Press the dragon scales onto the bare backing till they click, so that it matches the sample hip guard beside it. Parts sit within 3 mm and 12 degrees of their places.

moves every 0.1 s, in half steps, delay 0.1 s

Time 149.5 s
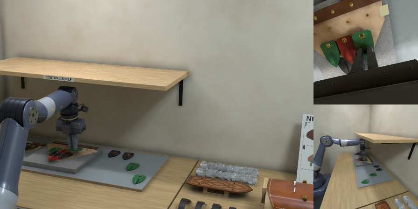C515 R419656651505599515595500470010e398594560

R500502497
R500504497
R502506499
R502508499
R500508497
R499506498
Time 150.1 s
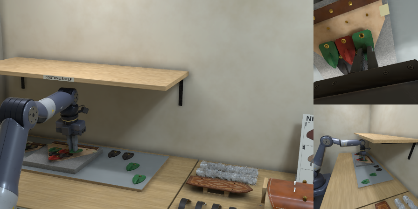C515 R419658651505599515595500470010e398594561

R499506498
R502508499
hold
R500500497
hold
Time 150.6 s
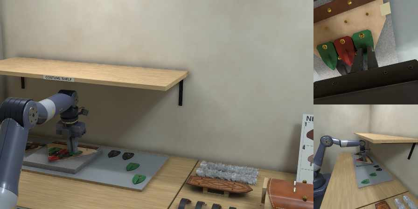C515 R419660651504599515595500470010e398594561

hold
R502500499500498500511
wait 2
R499498498
R500498500
R503494508504502499500
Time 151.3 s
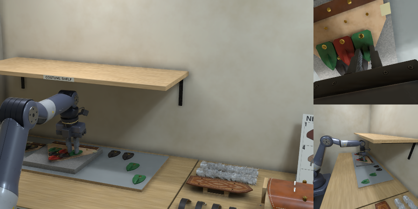C515 R419660651504599515596500471021e398594561

R506490518512502496500
R509492531519500492500
R513498539524500491500
R512504534522500493500
R509506524516500495500
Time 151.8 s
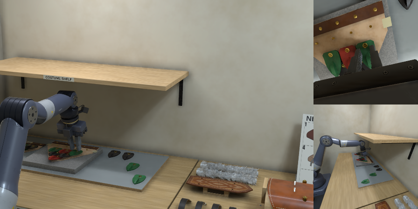C515 R421659658509596527595500470021e397593560

R504510512509500498500
R501514502
R502518499
R502524499
R502534499
